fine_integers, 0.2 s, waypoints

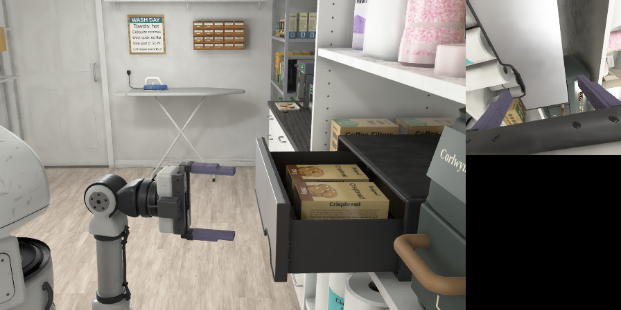R 608 -45 82, 55 -83 -1, 1 0 100, 110. Camera 82 -555 386, 70 66 -28, 69 -73 0
60811,-4540,8189,15279,4610,4555,11000

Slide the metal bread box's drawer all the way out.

60474,-4024,8191,15295,4595,4532,11000
